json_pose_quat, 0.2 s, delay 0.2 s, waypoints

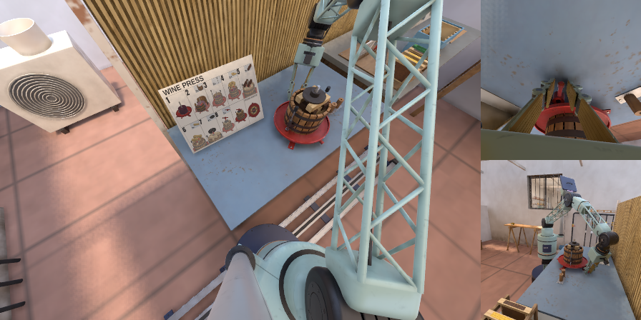R 814 351 789, -41 -10 -91, 23 -97 0, 34. Base. Head 31 64. Camera 33 242 1445, 38 23 -90, 51 -86 0
{"arm": {"position": [0.814, 0.351, 0.789], "rotation": [0.025, 0.970, 0.116, -0.214], "gripper": 0.034}, "base": [0.000, 0.000, 0.000], "head": [0.539, 1.113]}

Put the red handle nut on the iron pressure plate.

{"arm": {"rotation": [0.025, 0.970, 0.116, -0.213]}}
